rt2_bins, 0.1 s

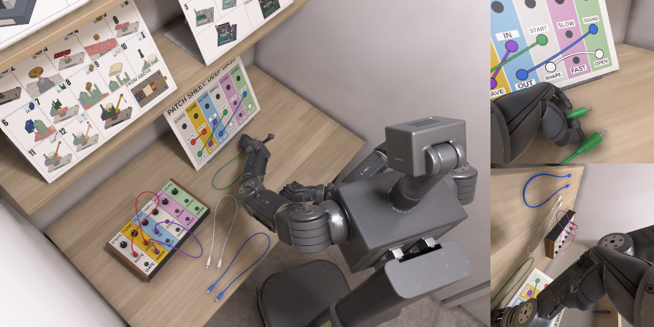R 336 123 980, 88 32 -36, -33 94 3, 12, tips 14 22 90, 14 57 92, 6 37 62, -9 33 56, -18 33 50. L 653 118 798, 29 -43 -86, -83 -55 0, 12, tips 15 -22 90, 14 -57 91, 5 -37 62, -8 -34 55, -18 -33 50. Base. Camera -187 516 2187, 46 -21 -86, -32 -95 6

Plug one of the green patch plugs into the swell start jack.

0 128 128 128 128 128 128 216 128 128 128 128 128 128 128 128 128 128 128 128 128 128 128 128 128 128 128 128 128 236 128 128 128 128 128 128 128 128 128 128 128 128 128 128 128 128 128 128
